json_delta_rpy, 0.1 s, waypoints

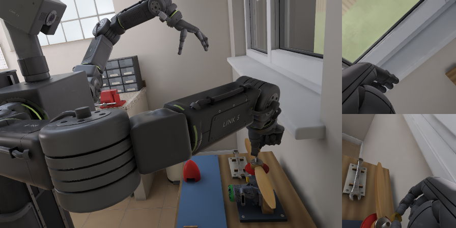R 596 -86 152, -7 9 -99, 59 81 3, 3, tips 14 28 91, 16 49 92, 6 37 55, -8 36 48, -18 34 44. L 481 305 386, 0 0 -100, -100 0 0, 81, tips 13 10 103, 18 -89 104, 3 -90 105, -11 -90 102, -24 -88 86. Base. Camera 450 -599 448, -9 94 -31, 99 5 -15

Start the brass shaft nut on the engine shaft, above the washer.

{"right": {"position": {"x": 1.3, "y": -3.4, "z": -1.0}, "rotation": {"roll": -0.3, "pitch": -0.1, "yaw": 0.0}, "grip": 0.00, "thumb": {"thumb_x": 0.4, "thumb_y": 4.6, "thumb_z": -1.5}, "index": {"index_x": 0.7, "index_y": -5.0, "index_z": -2.4}, "middle": {"middle_x": 0.0, "middle_y": 0.0, "middle_z": 0.2}, "ring": {"ring_x": -0.1, "ring_y": 0.1, "ring_z": -0.2}, "little": {"little_x": 0.2, "little_y": 0.0, "little_z": 0.0}}, "left": {"position": {"x": -0.6, "y": 0.7, "z": 0.0}, "rotation": {"roll": 0.0, "pitch": -0.1, "yaw": 0.0}}, "base": {"forward": 0.0, "left": 0.1, "turn_left": 0.0}}
